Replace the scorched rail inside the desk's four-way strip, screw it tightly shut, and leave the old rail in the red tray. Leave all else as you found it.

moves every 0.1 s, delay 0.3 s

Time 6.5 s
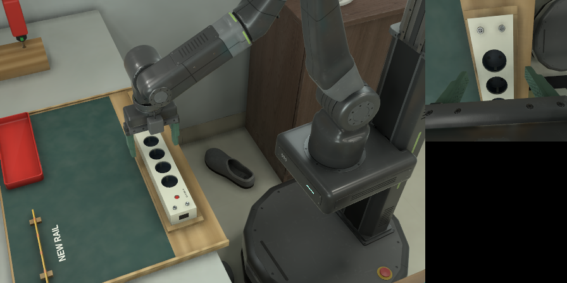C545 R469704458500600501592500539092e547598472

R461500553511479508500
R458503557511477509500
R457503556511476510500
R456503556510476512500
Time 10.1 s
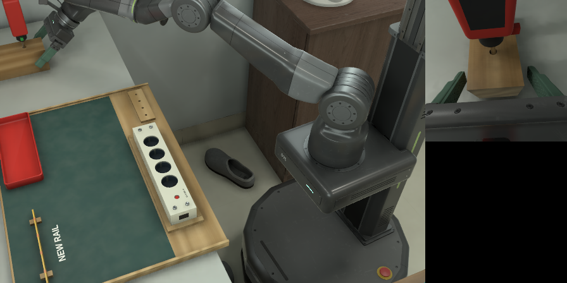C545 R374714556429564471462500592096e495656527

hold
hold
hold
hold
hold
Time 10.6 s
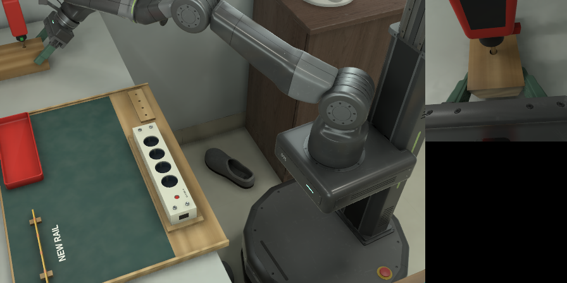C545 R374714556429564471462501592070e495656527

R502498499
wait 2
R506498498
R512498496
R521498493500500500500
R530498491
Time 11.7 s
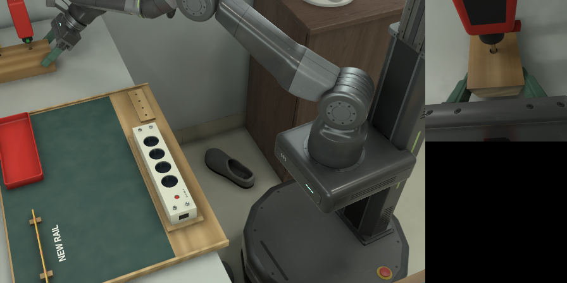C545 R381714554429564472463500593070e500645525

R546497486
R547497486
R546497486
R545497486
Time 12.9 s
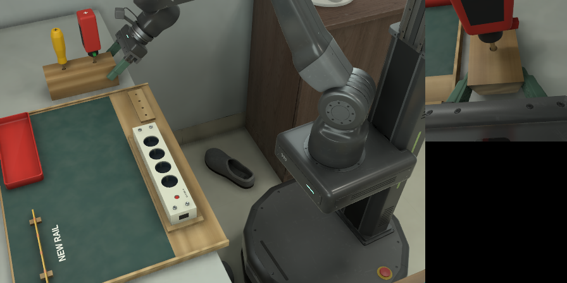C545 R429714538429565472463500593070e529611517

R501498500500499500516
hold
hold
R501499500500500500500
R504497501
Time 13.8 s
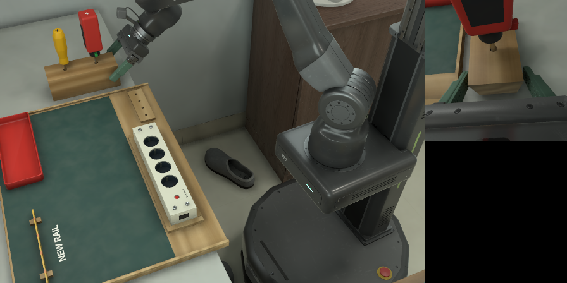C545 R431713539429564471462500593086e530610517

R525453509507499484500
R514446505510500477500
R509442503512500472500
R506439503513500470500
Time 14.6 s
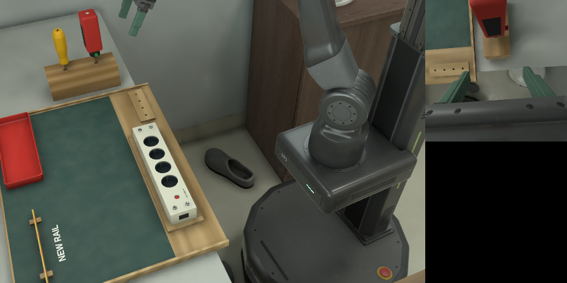C545 R447675545468594486462500592086e542600505

R454493479504500491500
R457500480502500495500
R470502485
R484501491501500499500
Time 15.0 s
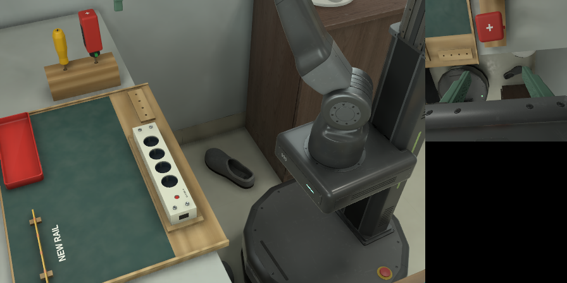C545 R438662542495600498462500593080e525610504

hold
hold
R501499499
hold
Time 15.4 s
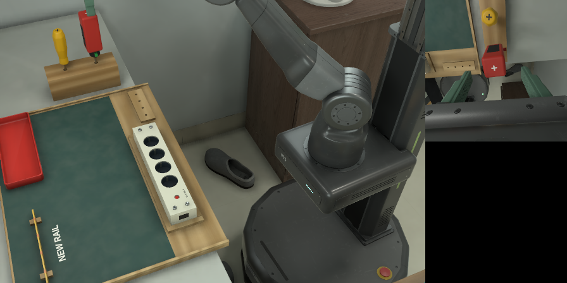C545 R424662536500600500462500593080e508625503

R501503499500499500500
R502509499500498501500
R502518498501497501500
R502528498501496501500
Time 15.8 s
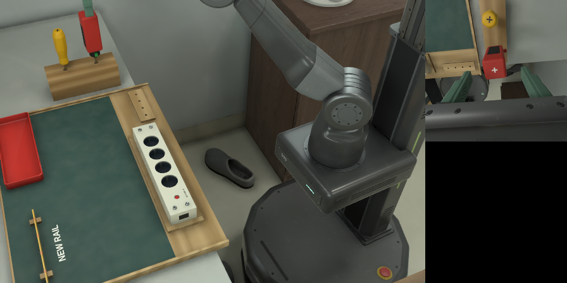C545 R424662536500600500462500593080e508625503

R501536499
R501538500
R501531500
R501522500
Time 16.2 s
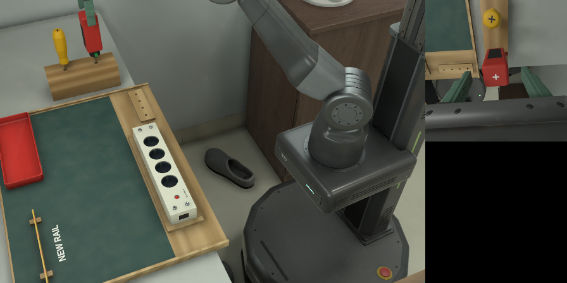C545 R424672535499600501458499591080e511621502

R502512500
hold
R501499499
hold
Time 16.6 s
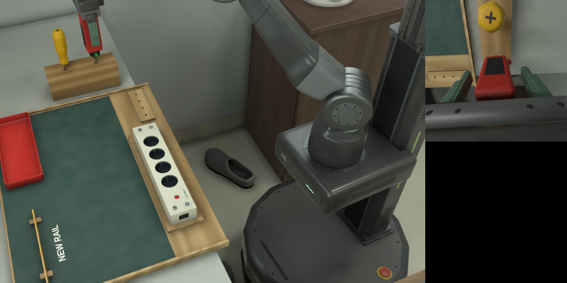C545 R424684536499600501458499591080e511621502

R501499500500500500460
R501499500500500500460
R501499500500500501460
hold
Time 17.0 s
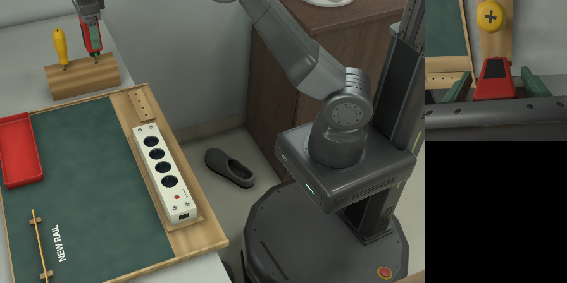C545 R424686535499600501458499591080e511621502

R502498499500500500460
R502499499500500500460
R501499499500500500490
R501499500500500500490
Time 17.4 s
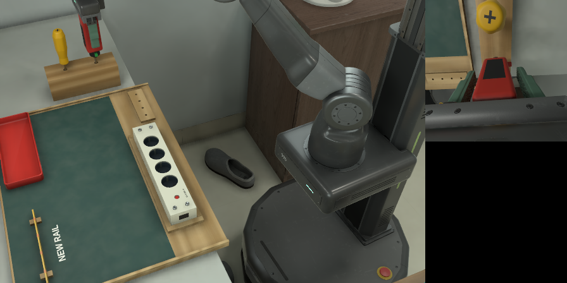C545 R424686536498600501458498591055e512621502

R501499500500500500490
hold
hold
hold
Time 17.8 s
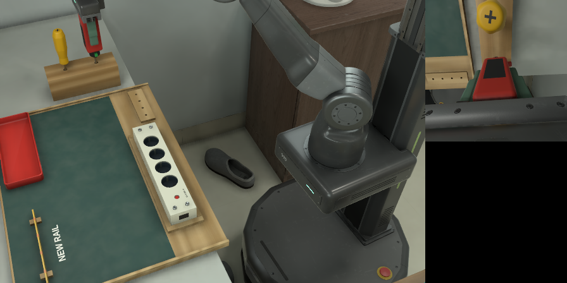C545 R424686536499600501458499591042e511621502

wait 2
R502492499
R502484499
R502476499
R502472499
R502471499
R502472499
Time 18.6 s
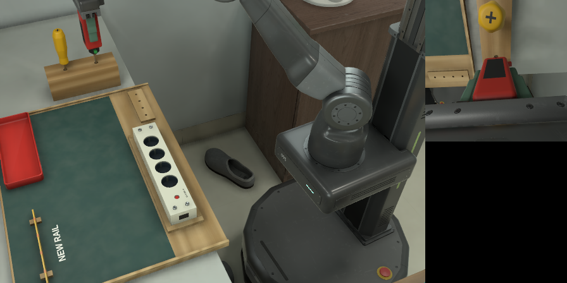C545 R424682535499600501458498591042e512621502

R502473499
R503473497
R506476488
R511481476500499500500
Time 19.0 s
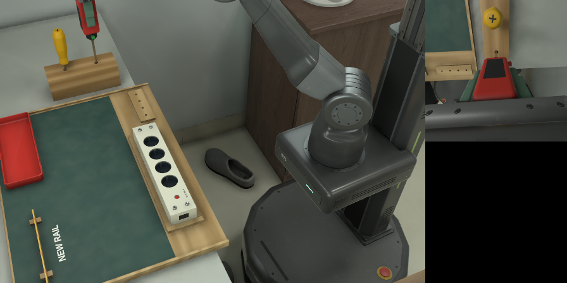C545 R424670535499600501458498591042e512621502

R517488467500497500500
R521496466500494500500
R523503480500485500500
R523507498500475500500
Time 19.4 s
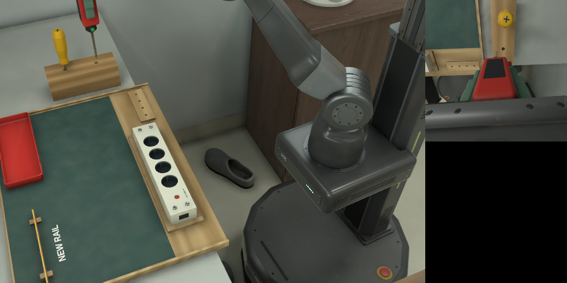C545 R427662528499600501457498590042e514618499

R523509513500468500500
R523511520500465500500
R523512523500463499500
R523512524500463499500
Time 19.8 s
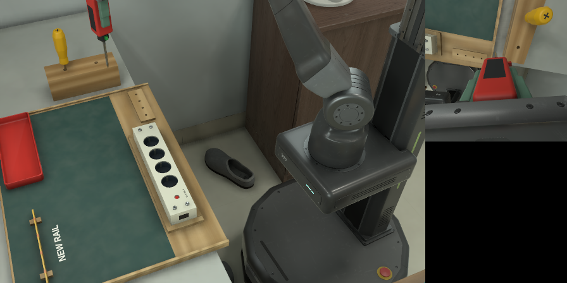C545 R436664522498600501433498575042e525609495

R523512524500463500500
R523513524500462500500
R523518524500463499500
R521526523500465499500
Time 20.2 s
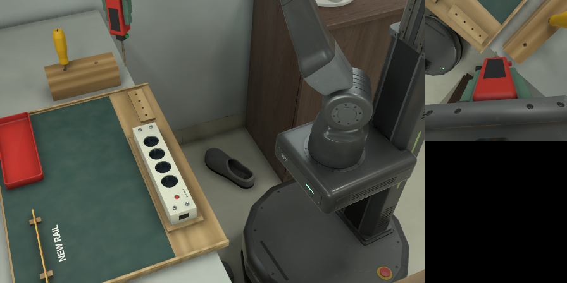C545 R447671534499600499402499522042e533604499

R516538518500471500500
R511550511501479500500
R505558505501489500500
R501559500
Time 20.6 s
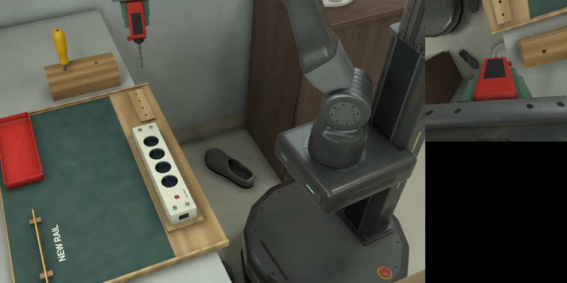C545 R456683543500600499404500471042e536603503

R499550498
R497538497
R493521496
R490506495
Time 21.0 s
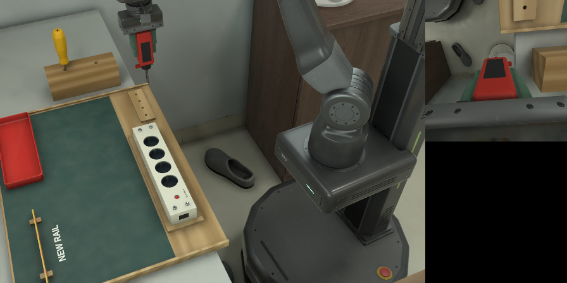C545 R456709544501600499407500462042e529608506

R490499495
R493498496
R495498497
hold
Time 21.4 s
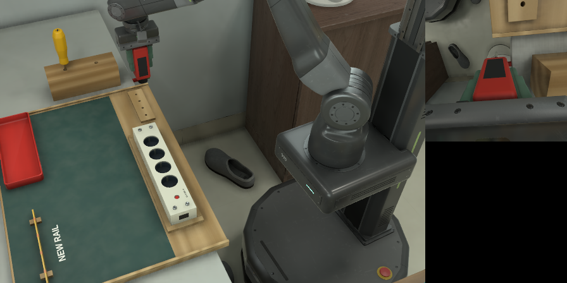C545 R452715543501600500407501462042e524611506

hold
R505490501
R509479502
R508461502
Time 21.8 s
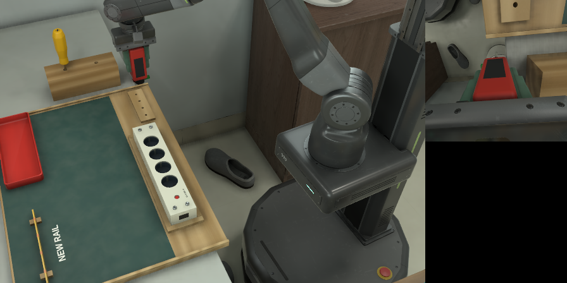C545 R451715542501600500407501462042e523612506

R503446501
R500436500
R500433497500501500500
R502439489500507500500
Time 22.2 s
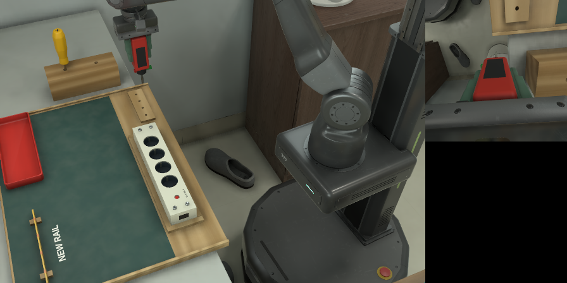C545 R453700543500600500407500462042e530607504

R504450478500514500500
R508467462500525500500
R512481448500534500500
R514489441500538500500
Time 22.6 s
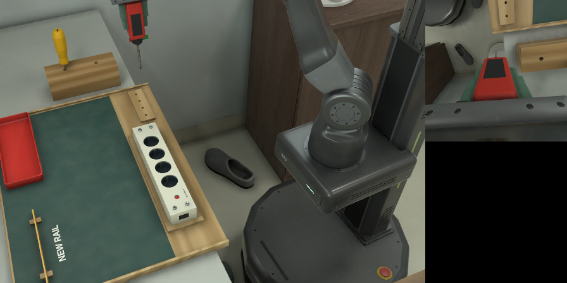C545 R453675538500600500404500472042e537602501

R514491440500540500500
R514492440499540500500
R514492440499540500500
R514492440500540500500
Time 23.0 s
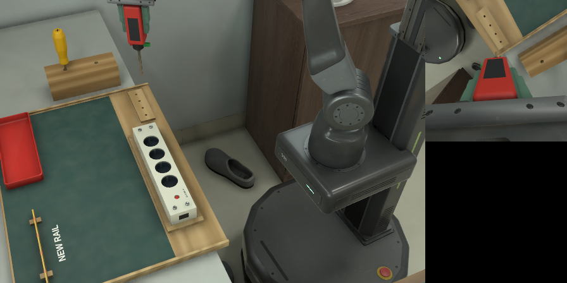C545 R457669517500600500402500519042e544598493

R513492441500540500500
R512494447499536500500
R510497456499529500500
R507505472499519500500
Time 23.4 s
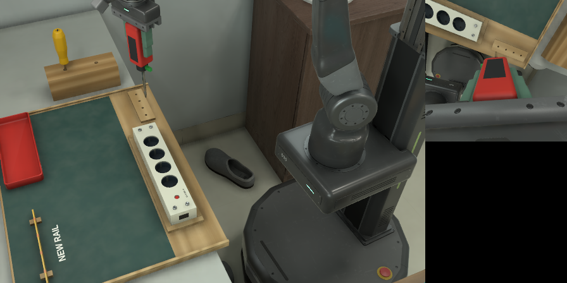C545 R463666488500600500436499577042e555594484

R504512487500509500500
R501513496500503500500
R501511499
R501505500
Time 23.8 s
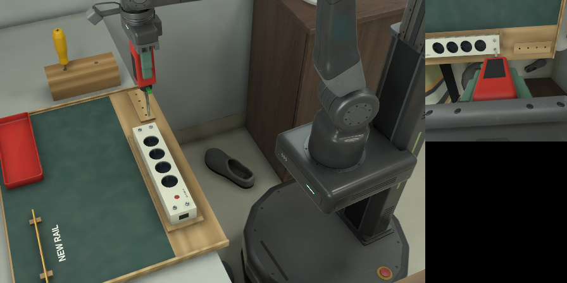C545 R466668475500600500462500592042e557593481

hold
hold
hold
R501499501
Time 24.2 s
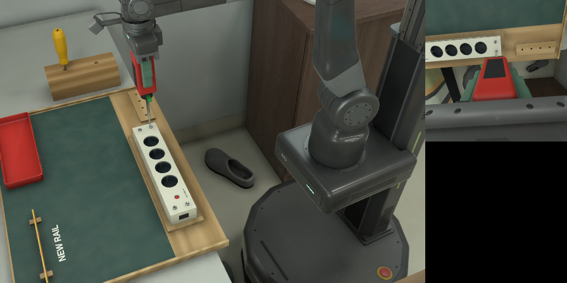C545 R466671475500600500462500592042e556594480

hold
R501499501
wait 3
R501500500
R502503500
R502505500
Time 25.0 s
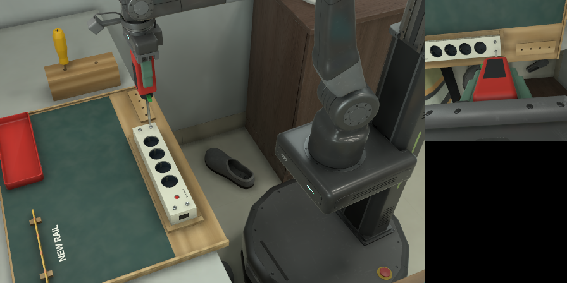C545 R466672475500600500462500592042e556594480

R501505500
R501505500
R501506500
R500507500
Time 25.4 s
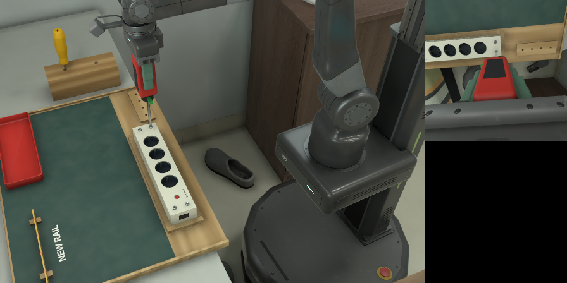C545 R466673475500600500462500592042e556594480

R500507500
hold
hold
hold
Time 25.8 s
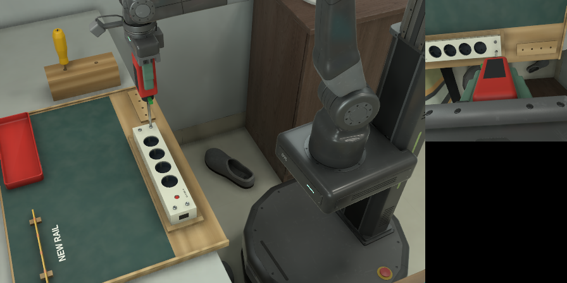C545 R466673475500600500462500592042e556594480

hold
hold
hold
R500508500
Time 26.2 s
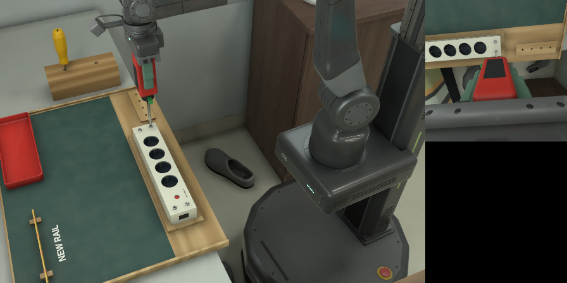C545 R466673475499600500462500593042e556594480

hold
R500508499
R500508500
R500508500
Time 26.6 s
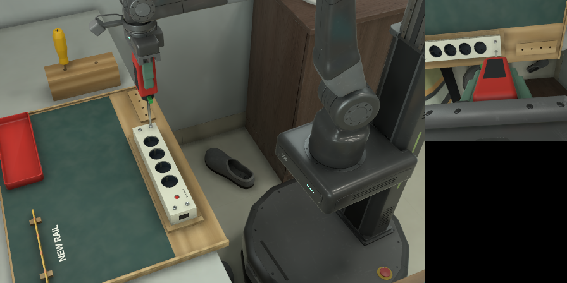C545 R466673475499600500462500593042e556594480

R500508500
hold
R500508500
hold
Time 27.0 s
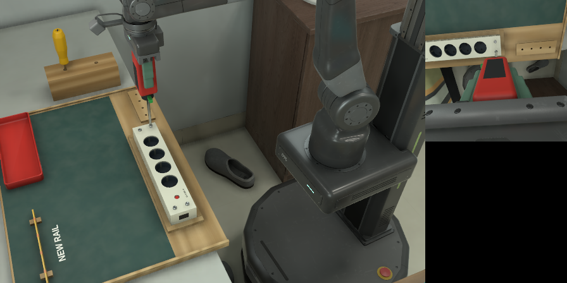C545 R466672475499600500462500593042e556594480

hold
hold
R500509500
R500509500
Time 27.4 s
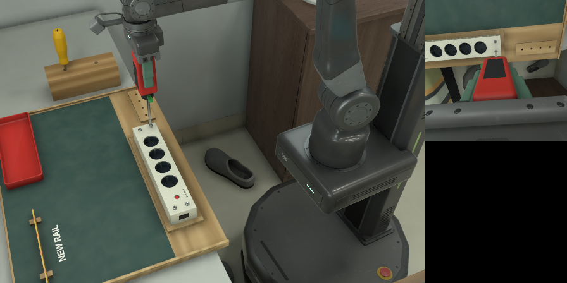C545 R466672475499600500462500593042e556594480

hold
hold
hold
hold
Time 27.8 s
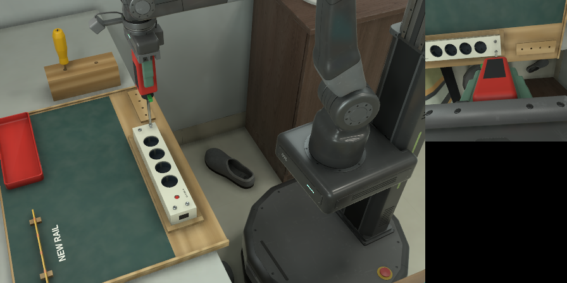C545 R466672475499600500462500593042e557594480

hold
hold
hold
hold
